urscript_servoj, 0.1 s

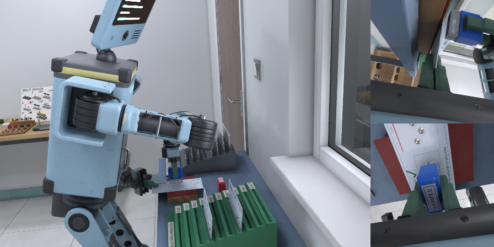R joints 87 2 -104 112 69 -83 -67, 254 57 91, 0 1 -100, -1 -100 -1, 26. L joints -32 23 -25 109 -23 32 -75, 166 76 31, 70 -71 0, 0 0 100, 0. Torso joints 488. Base. Camera 260 -1280 681, 4 96 -27, 99 -6 -8
servoj([1.5252, 0.0402, -1.8099, 1.9471, 1.1965, -1.4517, -1.1714]) # right
rq_move(194) # right
servoj([-0.5605, 0.4028, -0.4385, 1.9096, -0.3984, 0.5669, -1.3010]) # left
rq_move(254) # left
set_torso([0.488])
set_base([0.000, 0.000, 0.0000])

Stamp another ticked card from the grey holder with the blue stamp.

servoj([1.5149, 0.0334, -1.8192, 1.9247, 1.1866, -1.4414, -1.1817]) # right
rq_move(255) # right
servoj([-0.5603, 0.4048, -0.4397, 1.9118, -0.4001, 0.5613, -1.2996]) # left
